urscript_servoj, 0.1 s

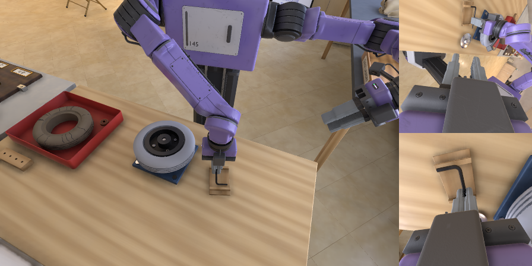R joints 109 -14 48 70 -33 -67 73, 485 97 44, 0 0 -100, 18 -98 0, 5. L joints 132 93 58 103 -14 -105 51, 432 358 257, 6 -70 -71, 6 -70 71, 25. Torso joints 712. Base. Camera 888 120 637, -67 -13 -73, -21 98 2
servoj([1.8968, -0.2379, 0.8388, 1.2181, -0.5674, -1.1746, 1.2657]) # right
rq_move(243) # right
servoj([2.3075, 1.6151, 1.0134, 1.7929, -0.2358, -1.8245, 0.8916]) # left
rq_move(187) # left
set_torso([0.712])
set_base([0.000, 0.000, 0.0000])

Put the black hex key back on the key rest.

servoj([1.8905, -0.2395, 0.8351, 1.2177, -0.5727, -1.1667, 1.2642]) # right
rq_move(255) # right
set_base([0.000, 0.000, -0.0005])
